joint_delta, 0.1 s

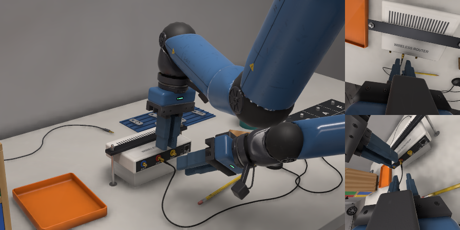R joints -45 -3 80 -48 -21 100, 486 101 77, 79 41 -45, 3 -76 -64, 22. L joints -16 22 76 -7 -100 17, 547 108 109, -1 12 -99, 3 -99 -12, 16. Torso joints 785. Camera -246 749 611, 71 -59 -39, -63 -78 3

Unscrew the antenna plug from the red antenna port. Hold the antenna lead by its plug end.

R512541434468526531500 L459525415416522539500
